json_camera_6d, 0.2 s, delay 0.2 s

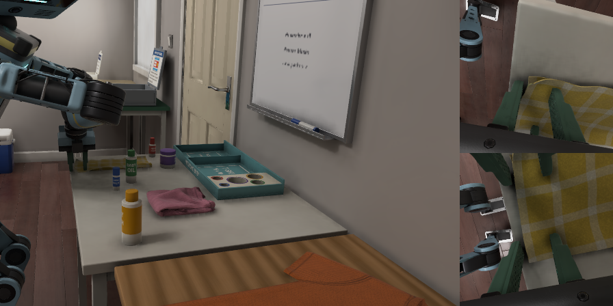R -507 46 1414, -13 87 47, 93 -7 37, 33. L -533 22 1494, 9 100 -1, 93 -8 36, 32. Base. Camera 1248, 7 -96 -26
{"right": {"position": [-0.507, 0.046, 1.414], "rotation": [-0.351, -0.487, 0.799, 0.928, -0.066, 0.368], "gripper": 0.033}, "left": {"position": [-0.533, 0.022, 1.494], "rotation": [-0.359, 0.045, 0.932, 0.928, -0.083, 0.362], "gripper": 0.032}, "base": [0.000, 0.000, 0.000]}

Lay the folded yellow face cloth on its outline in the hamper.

{"right": {"position": [-0.507, 0.049, 1.416], "rotation": [-0.351, -0.487, 0.800, 0.928, -0.065, 0.367], "gripper": 0.033}, "left": {"position": [-0.533, 0.025, 1.494], "rotation": [-0.360, 0.045, 0.932, 0.928, -0.084, 0.362], "gripper": 0.032}, "base": [0.000, 0.000, 0.000]}
